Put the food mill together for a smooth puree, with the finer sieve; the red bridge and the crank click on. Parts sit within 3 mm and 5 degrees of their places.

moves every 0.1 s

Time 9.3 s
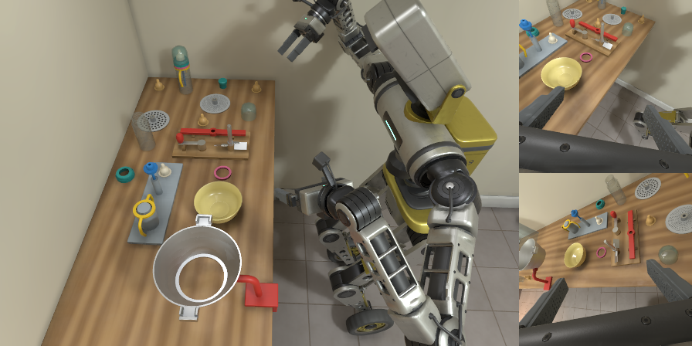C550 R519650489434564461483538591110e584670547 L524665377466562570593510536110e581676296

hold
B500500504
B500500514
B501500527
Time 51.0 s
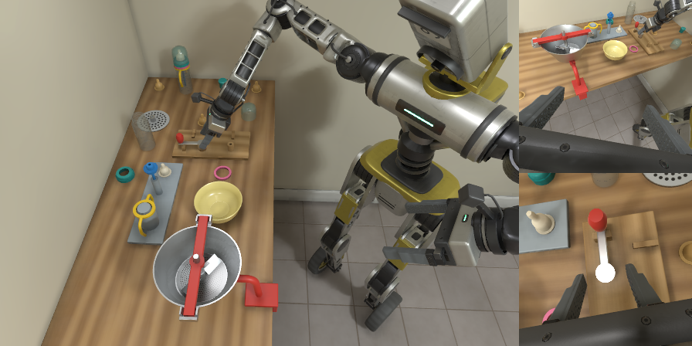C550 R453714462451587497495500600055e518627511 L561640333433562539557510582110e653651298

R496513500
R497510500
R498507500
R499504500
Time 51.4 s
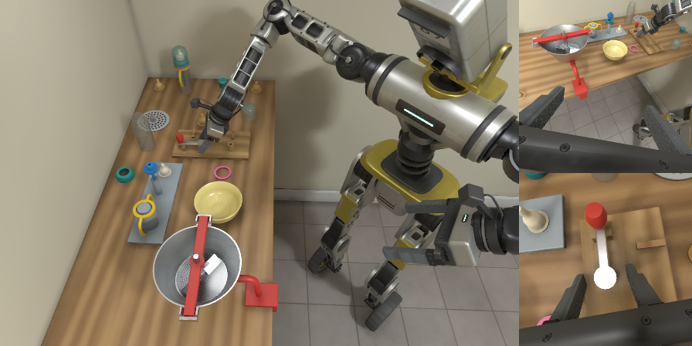C550 R451718462451587497495500600055e516630509 L561640333433562539557510582110e653651298

hold
R500500500
R500500500500500500460
R500500500500500500460
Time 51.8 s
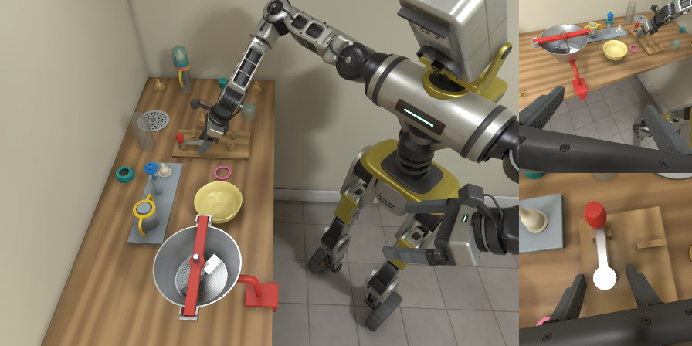C550 R451719462451587497495500600043e516630509 L561640333433562539557510582110e653651298

R500500500500500500460
R500500500500500500490
R500498500500500500490
R500491500500500500490
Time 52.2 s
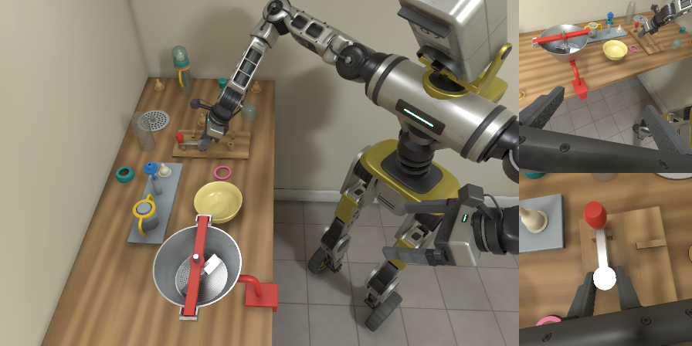C550 R451718462451587497495500600027e516630509 L561640333433562539557509582110e653651298

R500483500
R500477500
R500474499
R500476495
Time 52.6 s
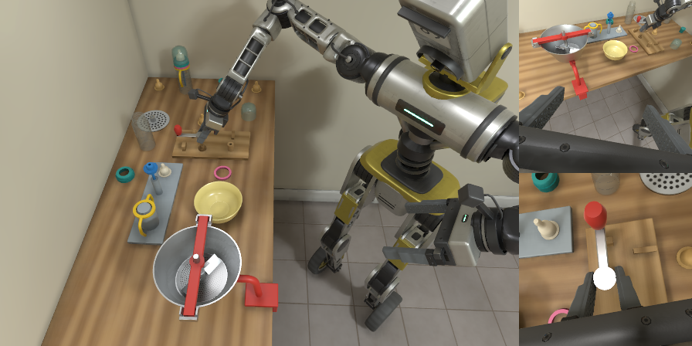C550 R451708462451587497495500600027e518625511 L561640333433562539557510582110e653651298

R501480488
R502480475501498500500
R503477462500496500500
R504476455500492500500
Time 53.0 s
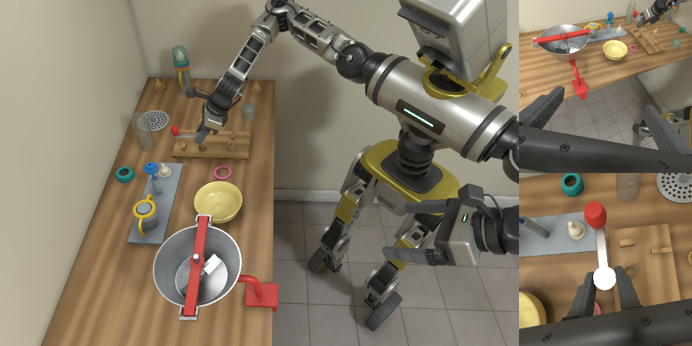C550 R452699449451587495491500600027e517628510 L561640333433562539557509582110e653651298

R505476452500489500500
R505477450500487500500
R505477450500487500500
R505477450500487500500
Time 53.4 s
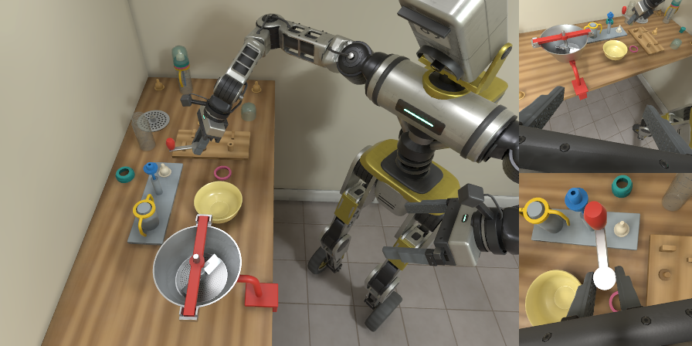C550 R454689428453587487472500596027e509638503 L561640333433563539557510582110e653651298

R505478450500487500500e479521470
R506479450500486500500
R506478450499486500500
R506480449499487500500
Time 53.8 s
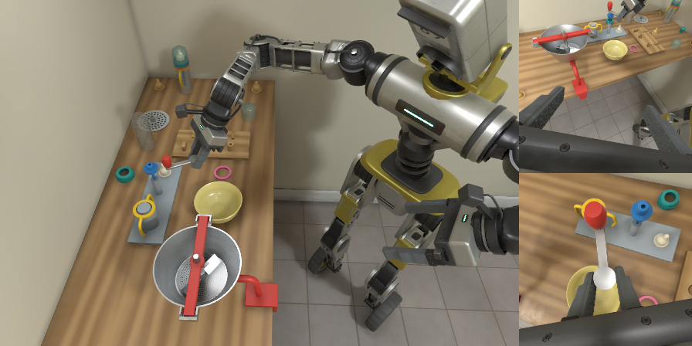C550 R457679406457587477453500588027e500647488 L561640333433563539557510582110e653651298

R506481449500487501500
R506483449500487501500
R506484448500487500500
R507486448500487500500
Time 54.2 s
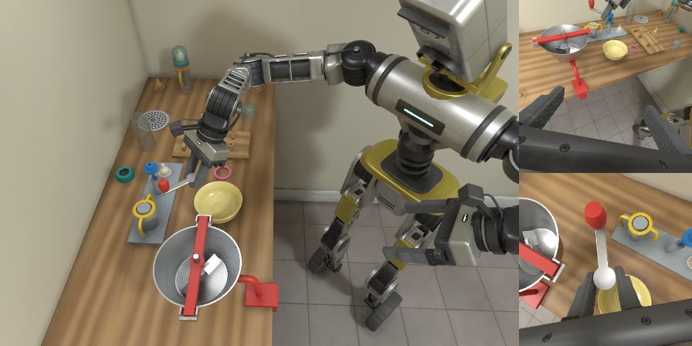C550 R459672383463588469436500577027e494650468 L561640333433563539557510582110e653651298

R508488448499487500500
R508490447499487501500
R508492447499487501500
R509495447500487500500
